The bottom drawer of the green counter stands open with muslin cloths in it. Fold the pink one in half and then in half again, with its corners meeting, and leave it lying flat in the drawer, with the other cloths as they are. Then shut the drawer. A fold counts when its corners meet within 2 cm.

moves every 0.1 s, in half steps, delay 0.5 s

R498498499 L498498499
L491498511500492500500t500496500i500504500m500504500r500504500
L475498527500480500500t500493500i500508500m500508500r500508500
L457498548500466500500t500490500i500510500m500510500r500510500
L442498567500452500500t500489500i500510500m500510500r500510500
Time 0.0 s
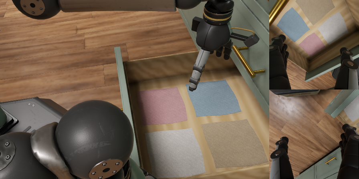C547 R485612282500600500560500580126t500425645i523574647m500574647r477574647e396552272 L537617372500600499440500420126t500576645i523426647m500426647r477426647e448555364

L435498579500444500500t500490500i500510500m500510500r500510500
L432498583501440498500t500492500i500511500m500511500r500511500
L437498576501446498500t500494500i500511500m500511500r500511500
L446498565500454500500t500494500i500511500m500511500r500511500
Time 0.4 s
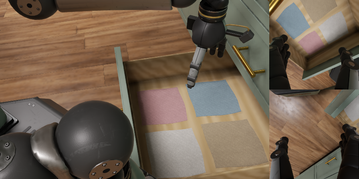C547 R485612282500600500560500580126t500425645i523574647m500574647r477574647e396552272 L532617377500600499452499412118t500569645i523434647m500434647r477434647e444555364

L459498549501466503500t500494500i500511500m500511500r500511500
L470498535502474501500t500493499i500511500m500511500r500511500
L482498524502484501500t500492499i500512500m500512500r500512500
L492498509t500491500i500512500m500512500r500512500
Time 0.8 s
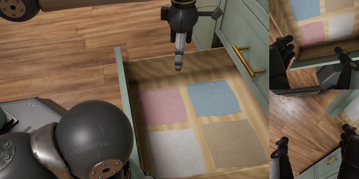C547 R485612282500600500560500580126t500425645i523574647m500574647r477574647e396552272 L518617395501600500493500400095t500559646i523446647m500446647r477446647e436555362

Lt500490500i500512500m500512500r500512500
Lt500490500i500512500m500512500r500512500
Lt500490500i500511500m500511500r500511500
Lt500490500i500506500m500506500r500506500
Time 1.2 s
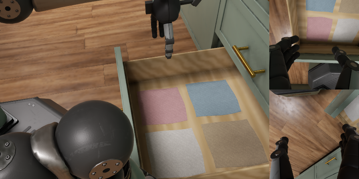C547 R485612282500600500560500580126t500425645i523574647m500574647r477574647e396552272 L511616403500600500514500401075t500552645i523459647m500459647r477459647e434555362

Lt500489500i500504500m500504500r500504500
L500496500t500488500
Lt500488500
Lt500493498i500505499m500505499r500505499
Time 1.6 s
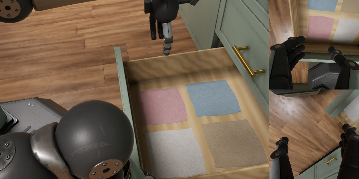C547 R485612282500600500560500580126t500425645i523574647m500574647r477574647e396552272 L511616403500600500514500401051t500542645i523473647m500473647r477473647e434555363

L498498499t500499500i500501500m500501500r500501500
Lt500498500
L498506499t500498500i500498500m500498500r500498500
L498532499t500497500
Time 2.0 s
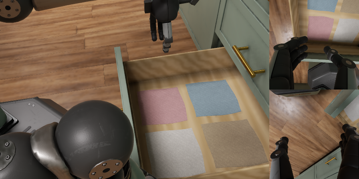C547 R485612282500600500560500580126t500425645i523574647m500574647r477574647e396552272 L511616403500600500514500401036t500530645i523477647m500477647r477477647e434555363

L499560502
L499582502
L500594500501500498500
L498600499
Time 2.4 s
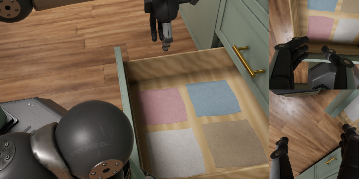C547 R485612282500600500560500580126t500425645i523574647m500574647r477574647e396552272 L511617403500600500514500401031t500527645i523478647m500478647r477478647e434555362

L497598501
L499586502
L499574502
L499562502
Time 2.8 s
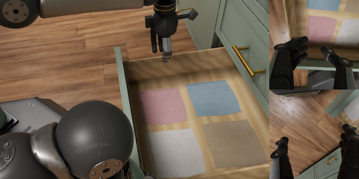C547 R485612282500600500560500580126t500425645i523574647m500574647r477574647e396552272 L511634404500600500514500401030t500525645i523477647m500477647r477477647e440555356

L497548501
L500522500
hold
hold
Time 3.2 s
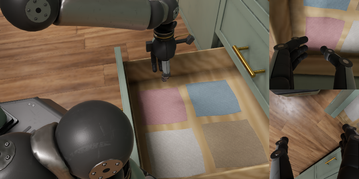C547 R485612282500600500560500580126t500425645i523574647m500574647r477574647e396552272 L510654404500600500514500401030t500525645i523477647m500477647r477477647e449555354

hold
hold
L496502502
L492520509
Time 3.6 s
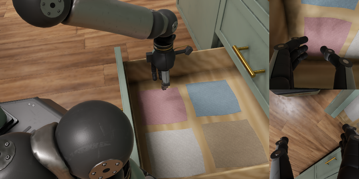C547 R485612282500600500560500580126t500425645i523574647m500574647r477574647e396552272 L510661403500600500514500401030t500525645i523477647m500477647r477477647e453554356

L487540516500502500500
L484556518500504500500
L481562519
L487550513
L494532506
